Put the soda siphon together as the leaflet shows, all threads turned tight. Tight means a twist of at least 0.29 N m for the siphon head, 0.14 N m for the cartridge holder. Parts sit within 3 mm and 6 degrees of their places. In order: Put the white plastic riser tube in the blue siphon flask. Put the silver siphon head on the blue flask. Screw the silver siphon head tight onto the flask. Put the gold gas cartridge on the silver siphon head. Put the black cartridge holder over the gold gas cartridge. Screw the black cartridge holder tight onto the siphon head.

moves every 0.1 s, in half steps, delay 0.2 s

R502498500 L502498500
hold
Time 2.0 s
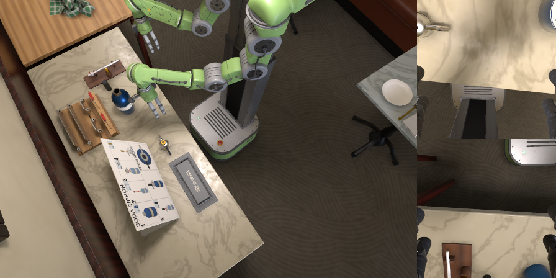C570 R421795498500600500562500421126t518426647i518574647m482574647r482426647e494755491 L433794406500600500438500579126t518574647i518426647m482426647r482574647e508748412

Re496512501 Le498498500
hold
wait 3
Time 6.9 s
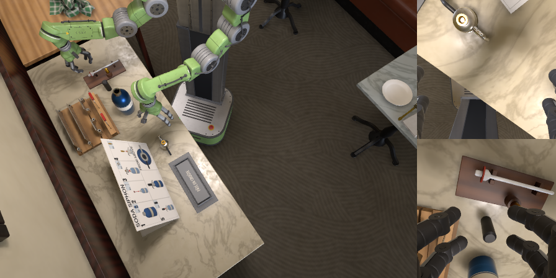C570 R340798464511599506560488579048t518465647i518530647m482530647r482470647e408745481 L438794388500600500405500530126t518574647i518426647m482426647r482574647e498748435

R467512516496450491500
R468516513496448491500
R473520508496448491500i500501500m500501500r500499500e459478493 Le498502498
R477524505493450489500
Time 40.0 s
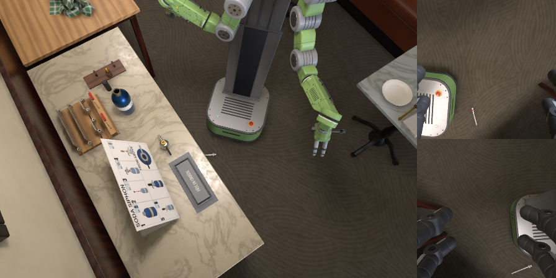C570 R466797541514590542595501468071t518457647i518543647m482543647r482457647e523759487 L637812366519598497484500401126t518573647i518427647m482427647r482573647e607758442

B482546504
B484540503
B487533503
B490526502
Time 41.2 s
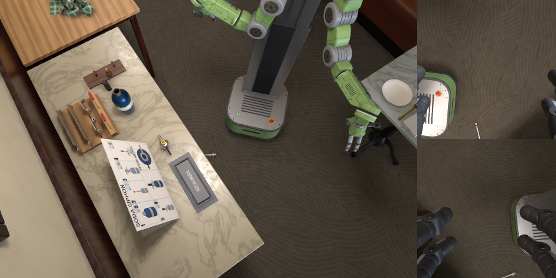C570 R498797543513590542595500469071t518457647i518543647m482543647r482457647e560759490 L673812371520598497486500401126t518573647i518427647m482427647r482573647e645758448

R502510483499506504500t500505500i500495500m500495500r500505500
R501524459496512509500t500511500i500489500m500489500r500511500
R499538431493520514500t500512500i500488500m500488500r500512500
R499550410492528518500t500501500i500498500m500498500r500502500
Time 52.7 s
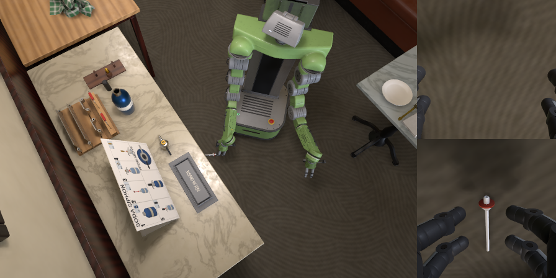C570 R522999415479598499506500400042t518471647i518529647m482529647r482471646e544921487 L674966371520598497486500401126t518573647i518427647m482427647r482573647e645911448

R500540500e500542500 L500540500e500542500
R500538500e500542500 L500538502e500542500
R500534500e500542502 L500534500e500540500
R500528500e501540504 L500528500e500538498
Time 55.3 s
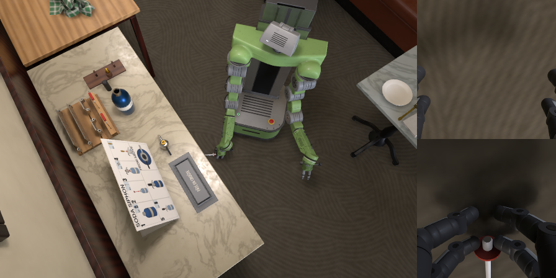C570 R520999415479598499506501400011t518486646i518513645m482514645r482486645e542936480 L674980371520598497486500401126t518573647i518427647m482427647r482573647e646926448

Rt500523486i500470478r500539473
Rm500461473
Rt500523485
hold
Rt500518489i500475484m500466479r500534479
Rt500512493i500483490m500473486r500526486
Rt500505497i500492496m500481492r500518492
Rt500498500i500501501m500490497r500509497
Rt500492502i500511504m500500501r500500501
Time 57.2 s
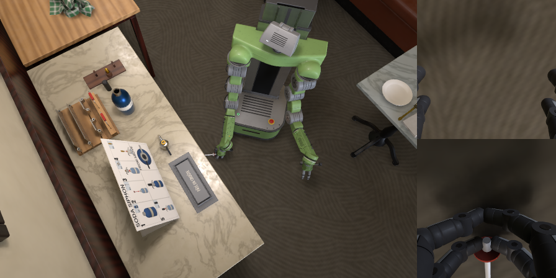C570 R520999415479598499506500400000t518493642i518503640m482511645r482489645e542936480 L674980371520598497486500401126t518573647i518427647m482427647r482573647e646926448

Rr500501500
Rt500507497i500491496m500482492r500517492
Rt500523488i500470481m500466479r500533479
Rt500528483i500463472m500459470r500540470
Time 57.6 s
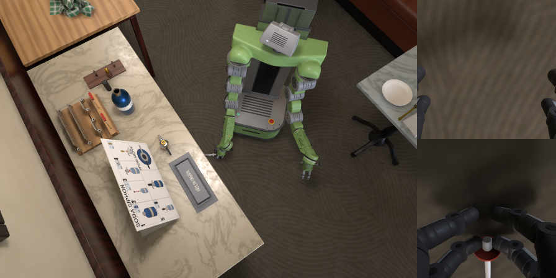C570 R520999415479598499506500400009t518486644i518511644m482512646r482488646e542936480 L674980371520598497486500401126t518573647i518427647m482427647r482573647e646926448

Rt500519488i500475481m500463474r500537474
Rt500512494i500483490m500471483r500529483
Rt500505498i500492496m500479489r500521490
Rt500498501i500501501m500488495r500512495
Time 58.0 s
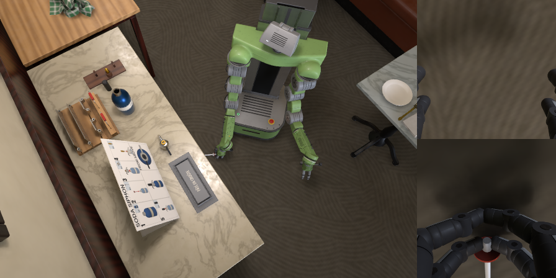C570 R520999415479598499506500400000t518493641i518503640m482511645r482490644e542936480 L674980371520598497486500401126t518573647i518427647m482427647r482573647e646926448

Rt500492503i500510504m500497499r500502499
Rt500491503i500512505m500499500r500500501
Rt500496501i500506502m500495498r500504498
Rt500514494i500482491m500477488r500523488
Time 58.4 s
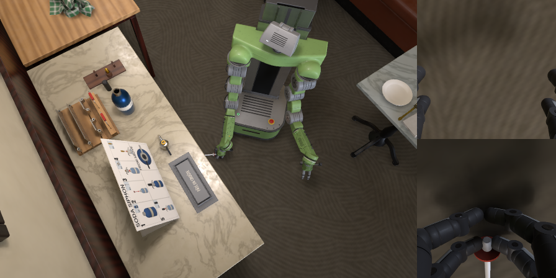C570 R520999415479598499506500400009t518486644i518510644m482512645r482487645e542936480 L674980371520598497486500401126t518573647i518427647m482427647r482573647e646926448

Rt500527485i500465476m500463475r500538474
Rt500526484i500465475m500460471r500540471
Rt500517491i500477485m500466478r500535478
Rt500510495i500486492m500473485r500527485
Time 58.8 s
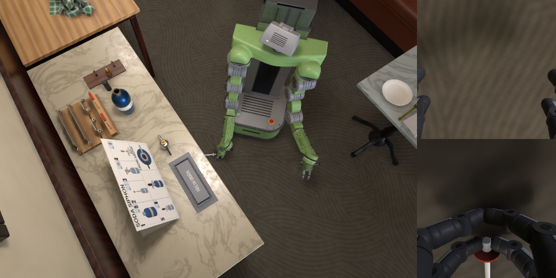C570 R520999415479598499506500400000t518493641i518503640m482511644r482489644e542936480 L674980371520598497486500401126t518573647i518427647m482427647r482573647e646926448

Rt500503498i500494498m500482491r500518492
Rt500497501i500503502m500491496r500509497
Rt500490503i500512505m500501500r500500501
hold
Rt500504499i500496498m500486494r500514494
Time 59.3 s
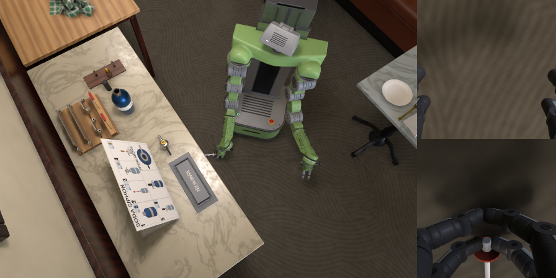C570 R520999415479598499506500400000t518490642i518505641m482512645r482488645e542936480 L674980371520598497486500401126t518573647i518427647m482427647r482573647e646926448

Rt500521490i500473484m500469482r500530482
Rt500529483i500462472m500459471r500540470
Rt500520487i500473480m500462473r500538472
Rt500513492i500482488m500469481r500531481
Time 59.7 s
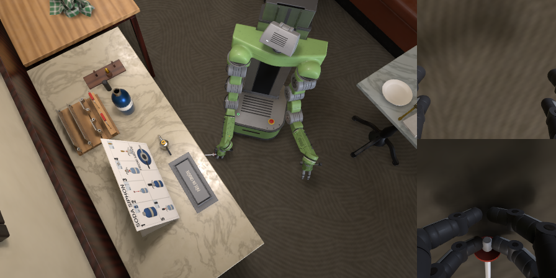C570 R520999415479598499506500400000t518493641i518503640m482511644r482489645e542936480 L674980371520598497486500401126t518573647i518427647m482427647r482573647e646926448

Rt500506496i500491495m500477488r500522488
Rt500499500i500499500m500486494r500514494
Rt500493503i500509505m500495499r500504499
Rt500491504i500513506m500500501r500500501
Rt500495502i500508503m500496498r500504498
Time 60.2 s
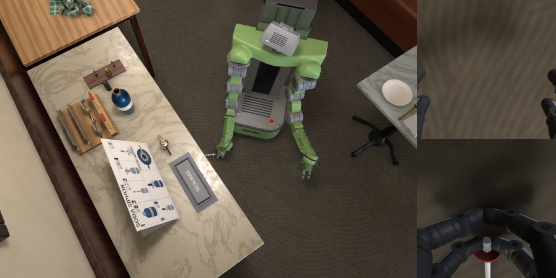C570 R520999415479598499506500400000t518491642i518504640m482511645r482489645e542936480 L674980371520598497486500401126t518573647i518427647m482427647r482573647e646926448

Rt500512494i500484491m500477488r500523488
Rt500526485i500465476m500463475r500537475
Rt500526484i500465475m500460471r500540471
Rt500516491i500478486m500466478r500535478
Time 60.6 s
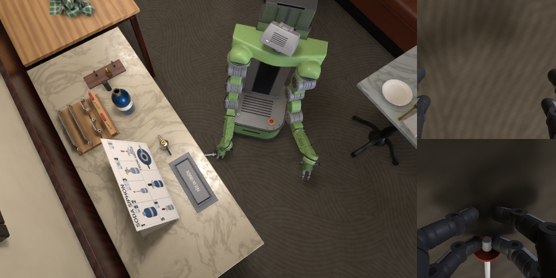C570 R520999415479598499506500400000t518492641i518504640m482511645r482489645e542936480 L674980371520598497486500401126t518573647i518427647m482427647r482573647e646926448

Rt500510495i500487493m500473485r500527485
Rt500503498i500495498m500482491r500519491
Rt500496501i500504502m500491496r500509496
Rt500490504i500513506m500500501r500500501
hold
Rt500498501i500504502m500495498r500505498
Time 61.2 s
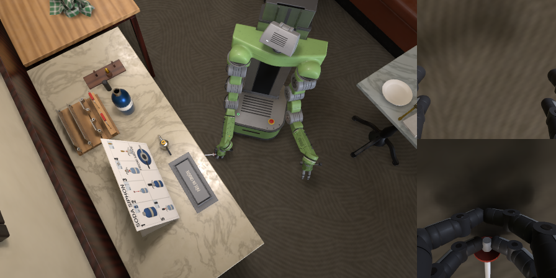C570 R520999415479598499506500400000t518491641i518504640m482511645r482489645e542936480 L674980371520598497486500401126t518573647i518427647m482427647r482573647e646926448

Rt500515494i500480490m500477488r500523488
Rt500528485i500464476m500463475r500538475
Rt500520489i500472482m500467479r500533479
Rt500509495i500486492m500475486r500525486
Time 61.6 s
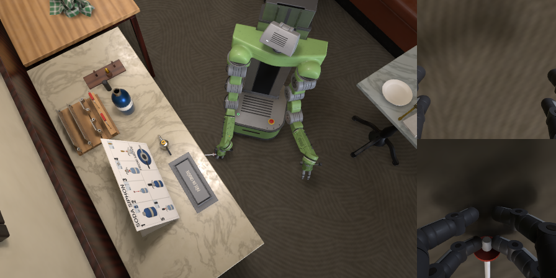C570 R520999415479598499506500400005t518488643i518509643m482511645r482488645e542936480 L674980371520598497486500401126t518573647i518427647m482427647r482573647e646926448

Rt500502499i500496498m500484492r500516492
Rt500496502i500505503m500493498r500507498
Rt500491503i500512505m500500501r500500501
Rt500492503m500499500r500501500
Rt500505498i500493497m500485493r500515493
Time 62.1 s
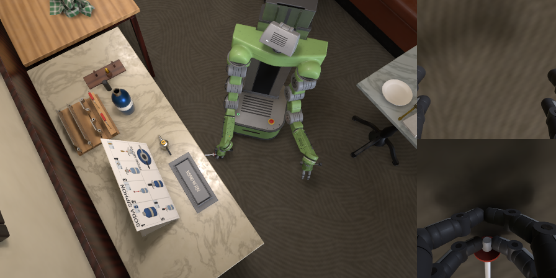C570 R520999415479598499506500400000t518490642i518506642m482512645r482488645e542936480 L674980371520598497486500401126t518573647i518427647m482427647r482573647e646926448

Rt500521490i500472484m500469482r500531482
Rt500529483i500462472m500460470r500540470
Rt500519488i500473481m500462474r500538474
Rt500512493i500482489m500470482r500530482
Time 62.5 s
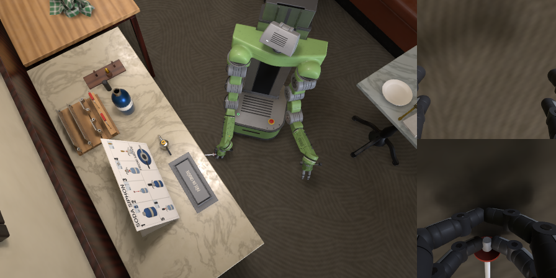C570 R520999415479598499506500400000t518493641i518503640m482511645r482489645e542936480 L674980371520598497486500401126t518573647i518427647m482427647r482573647e646926448

Rt500506497i500491495m500478489r500522489
Rt500499500i500499500m500487494r500513494
Rt500492503i500509504m500497499r500503499
Rt500491503i500512505m500500501r500501500
Rt500497501i500505502m500494498r500506498
Rt500514494i500483491m500477488r500523488
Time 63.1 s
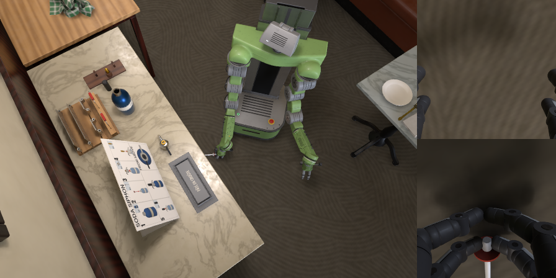C570 R520999415479598499506500400003t518488643i518507643m482512645r482488645e542936480 L674980371520598497486500401126t518573647i518427647m482427647r482573647e646926448

Rt500526485i500465476m500462474r500537475
Rt500525485i500466475m500460471r500540471
Rt500516491i500478485m500466478r500534478
Rt500509495i500486492m500474485r500526485
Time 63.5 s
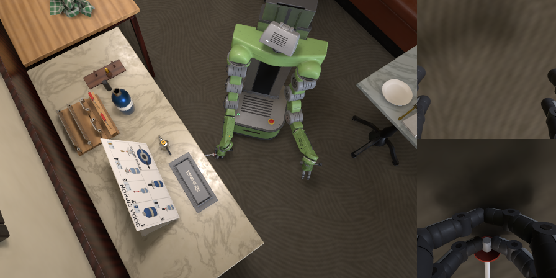C570 R520999415479598499506500400000t518493641i518503640m482510644r482489644e542936480 L674980371520598497486500401126t518573647i518427647m482427647r482573647e646926448

Rt500503499i500495498m500482492r500518492
Rt500496502i500504503m500492497r500508497
Rt500490503i500512505m500500501r500500501
Rm500499500
Rt500504498i500495497m500486494r500514494
Rt500520490i500474484m500470482r500530482
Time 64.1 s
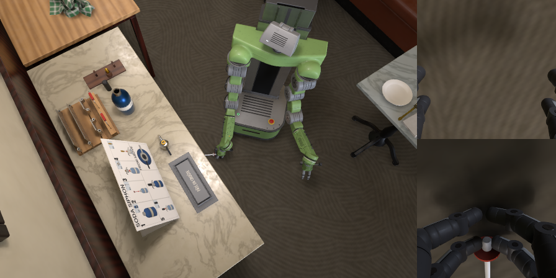C570 R520999415479598499506500400008t518486644i518510644m482512646r482488646e542936480 L674980371520598497486500401126t518573647i518427647m482427647r482573647e646926448

Rt500529483i500462473m500460470r500541470
Rt500519489i500474482m500463474r500538474
Rt500512493i500483490m500470482r500530482
Rt500506497i500491496m500479489r500522489
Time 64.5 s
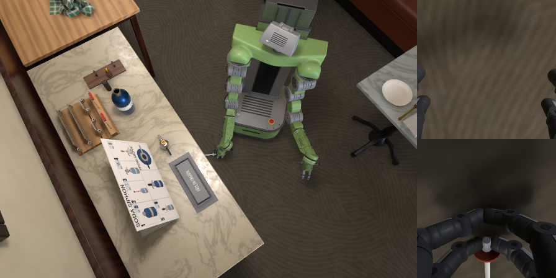C570 R520999415479598499506500400000t518493641i518503639m482510644r482489645e542936480 L674980371520598497486500401126t518573647i518427647m482427647r482573647e646926448

Rt500499500i500500501m500487495r500513494
Rt500492503i500510504m500497499r500504499
Rt500491503i500513505m500500501r500501500
Rt500498501i500505502m500494497r500506497
Rt500514493i500481490m500476487r500524487
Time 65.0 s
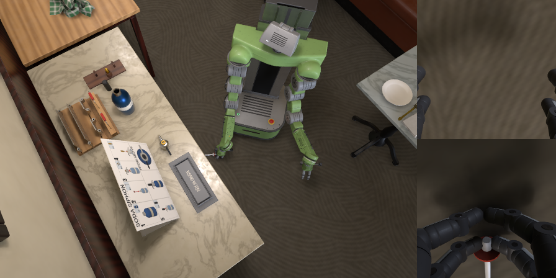C570 R520999415479598499506500400008t518486644i518510643m482512645r482488645e542936480 L674980371520598497486500401126t518573647i518427647m482427647r482573647e646926448

Rt500527485i500464476m500462474r500538474
Rt500525486i500467476m500460472r500540472
Rt500516491i500478485m500466478r500534478
Rt500509495i500486492m500474485r500526485
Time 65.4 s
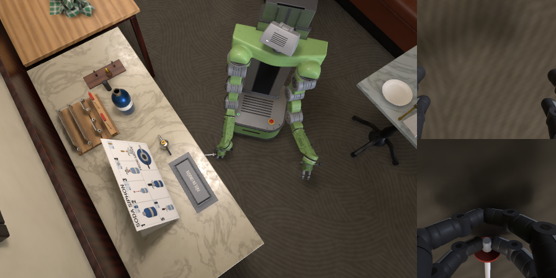C570 R520999415479598499506500400000t518493641i518503640m482511644r482490644e542936480 L674980371520598497486500401126t518573647i518427647m482427647r482573647e646926448

Rt500502499i500495498m500482492r500517492
Rt500496502i500504502m500491497r500508497
Rt500490503i500512505m500500501r500500501
Rt500491503
Rt500505498i500494497m500485493r500515493
Rt500521490i500472483m500469481r500532481
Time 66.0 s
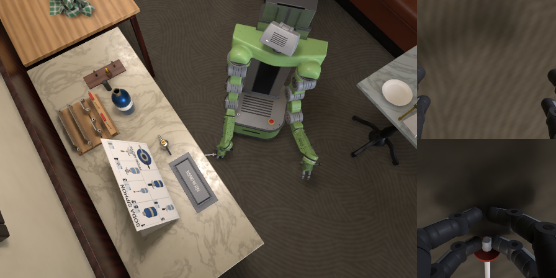C570 R520999415479598499506500400012t518485644i518512644m482512646r482487646e542936480 L674980371520598497486500401126t518573647i518427647m482427647r482573647e646926448

Rt500529483i500462473m500459470r500541470
Rt500519488i500474482m500462474r500538474
Rt500512493i500483490m500470482r500530482
Rt500506497i500492496m500478489r500522489
Rt500499500i500500501m500487494r500513494
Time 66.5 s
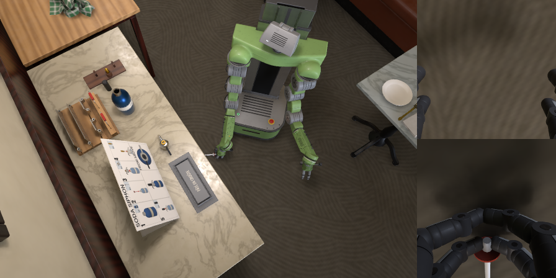C570 R520999415479598499506500400000t518493641i518503640m482511645r482489645e542936480 L674980371520598497486500401126t518573647i518427647m482427647r482573647e646926448

Rt500492503i500510505m500496499r500503499
Rt500491503i500513505m500499500r500499500
Rt500497501i500505502m500494498r500506498
Rt500514494i500482490m500476488r500524488
Rt500527485i500464475m500462474r500539474
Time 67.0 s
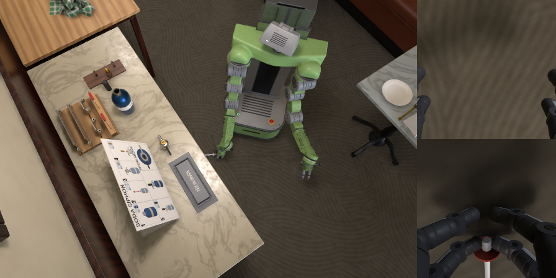C570 R520999415479598499506500400012t518485644i518513645m482512645r482487645e542936480 L674980371520598497486500401126t518573647i518427647m482427647r482573647e646926448

Rt500525485i500466475m500460471r500540471
R502500500t500516491i500478486m500466478r500534478
Rt500509495i500487493m500474485r500526485
Rt500503498i500495498m500482491r500518491
R500498500t500496502i500504503m500492497r500508497
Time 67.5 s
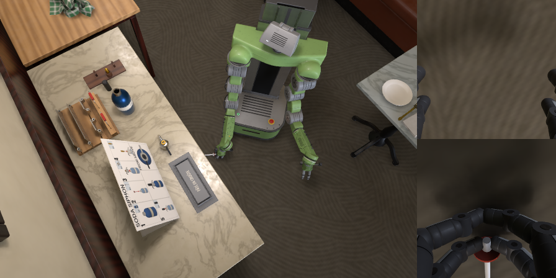C570 R520999415479598499506500400000t518493641i518503639m482510645r482489645e542936480 L674980371520598497486500401126t518573647i518427647m482427647r482573647e646926448

Rt500490504i500513505m500501500r500500501
Ri500512505m500499500r500501500
Rt500501500i500501500m500492497r500508497
Rt500517492i500478488m500474486r500525486
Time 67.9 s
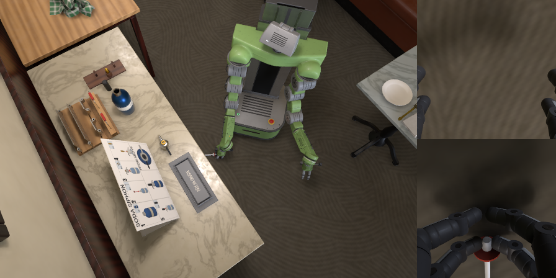C570 R520999415479598499506500400008t518486644i518510644m482512645r482488646e542936480 L674980371520598497486500401126t518573647i518427647m482427647r482573647e646926448

Rt500529483i500462474m500461473r500539473
Rt500524485i500468476m500460471r500540471
Rt500516491i500478486m500466478r500534478
Rt500509495i500487493m500474486r500526486
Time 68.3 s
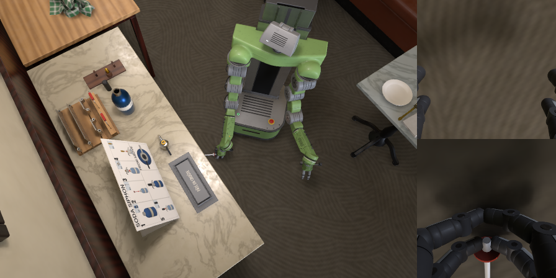C570 R520999415479598499506500400000t518493641i518503640m482511645r482489645e542936480 L674980371520598497486500401126t518573647i518427647m482427647r482573647e646926448

Rt500503499i500495498m500482492r500517492
Rt500496502i500504503m500492497r500508497
Rt500490503i500512505m500501500r500500501
Rm500500499r500501500
Rt500499500i500501500m500492497r500508497
Rt500516493i500479489m500475487r500525487
Rt500528485i500464476m500462475r500538474
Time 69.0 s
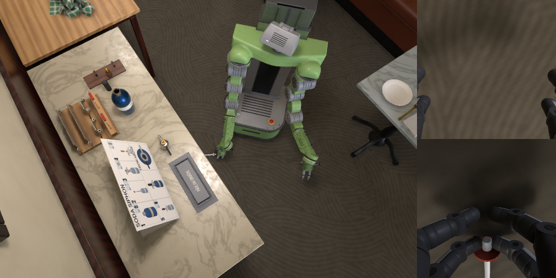C570 R520999415479598499506500400013t518484644i518513645m482513645r482488646e542936480 L674980371520598497486500401126t518573647i518427647m482427647r482573647e646926448

Rt500525485i500468476m500460471r500540471
Rt500516491i500479486m500467479r500533478
Rt500509495i500487493m500475486r500525486
Rt500502498i500496498m500483492r500517492
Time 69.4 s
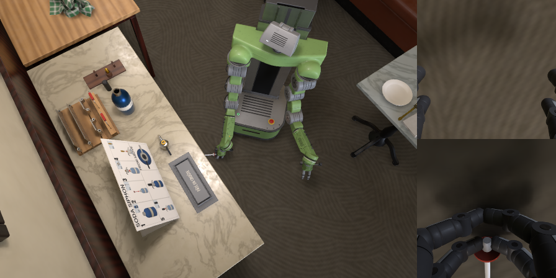C570 R520999415479598499506500400000t518493641i518503640m482511645r482489645e542936480 L674980371520598497486500401126t518573647i518427647m482427647r482573647e646926448

Rt500496502i500505503m500493497r500507497
Rt500491503i500512505m500500501r500499500
Rt500492503r500501500
Rt500507497i500491496m500483492r500517492
Rt500523488i500470481m500467479r500533480
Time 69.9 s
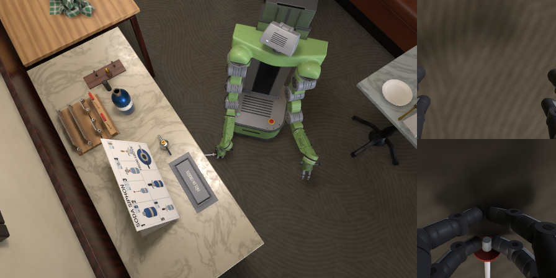C570 R520999415479598499506500400008t518486644i518510644m482512646r482487645e542936480 L674980371520598497486500401126t518573647i518427647m482427647r482573647e646926448

Rt500528483i500463473m500460470r500540471
Rt500518489i500475482m500463475r500537475
Rt500512494i500483490m500471483r500529483
Rt500505498i500492496m500479490r500521490
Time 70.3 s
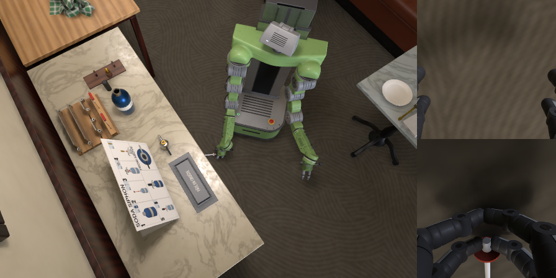C570 R520999415479598499506500400000t518493641i518503640m482510644r482489644e542936480 L674980371520598497486500401126t518573647i518427647m482427647r482573647e646926448

Rt500498500i500501501m500488495r500512495
Rt500492503i500510505m500498500r500503500
Rt500491503i500512505m500500501r500501500
Rt500496502i500506503m500496499r500504499
Rt500504499i500495498m500490496r500510496
Rt500509497i500489495m500487494r500513494
